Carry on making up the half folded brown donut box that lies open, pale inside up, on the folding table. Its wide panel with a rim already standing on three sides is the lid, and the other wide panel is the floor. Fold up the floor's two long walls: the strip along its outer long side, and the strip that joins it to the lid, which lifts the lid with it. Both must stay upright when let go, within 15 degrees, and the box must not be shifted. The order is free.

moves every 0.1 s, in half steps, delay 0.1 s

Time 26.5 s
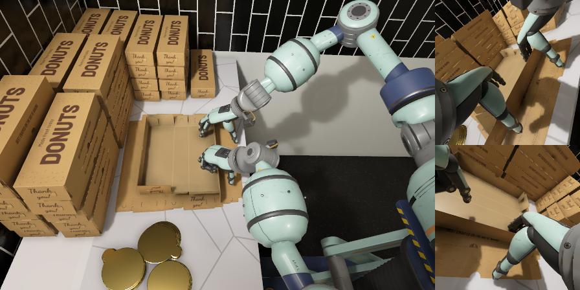C551 R510669398504600499404504526096t515488623i521606624m504606625r487607622e601581425 L507662362489599505579512439061t515505625i515403625m506456574r490460566e548618263

L490440493489522513500t500489500i500511500e488450492
L481454489487524514500t500491499i500510500e489446490
Rm500490502 L474472485487526514500t500491500i500510500e492464489
L471486482487526514500t500490500i500511500e494486490
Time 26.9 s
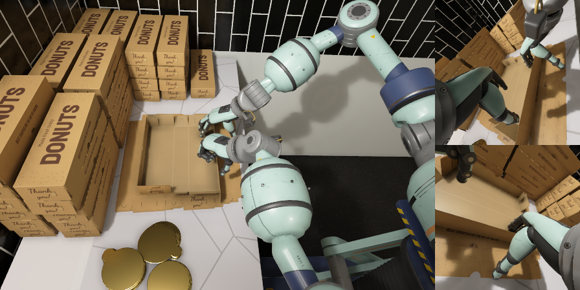C551 R510669398504600499404504526096t515488623i521606624m504607624r487607622e600581425 L503652360480598500567514427042t515493624i515416625m506456574r490460566e546609261

Rm500490503 L469492481488526516500t500490500i500511500e494494490
L471496482488526516500t500490500i500507500e495496487
L469498481487524514500t500491500i500505500
L468498482487524514500t500498499i500506499
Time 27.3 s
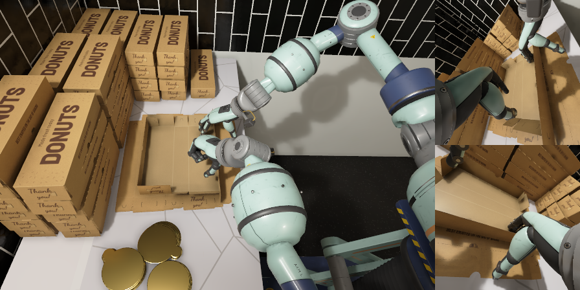C551 R510669398504600499404504526096t515488623i521606624m504607625r487607622e601581425 L495651355468595495548512413023t515480625i515428625m506456574r490460566e544604257

L468496482489526514500t501484496i502521495m500500498r500500498
L469498481489526514500t500499500i500501500m500499500r500500499e498512490
L470498479486524515500t500496500i500502500m500500501e499514497
L469502481486526515500t499505502i499490502m500500501r500500501e500512500
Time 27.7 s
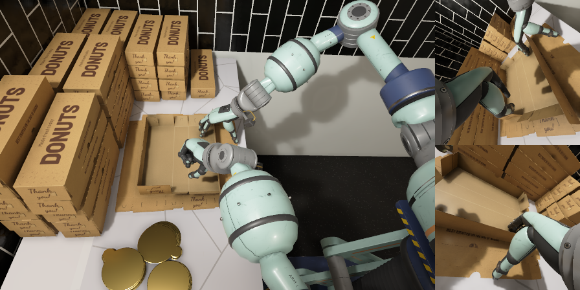C551 R510669398504600499404504526096t515488623i521606624m504606625r487607622e601581425 L488650352458590494532509406011t515473623i516437624m506456574r490460565e543604254

L467504482489526514500
L461520479489524514500
L459534480487522514500
L462550486492514507500
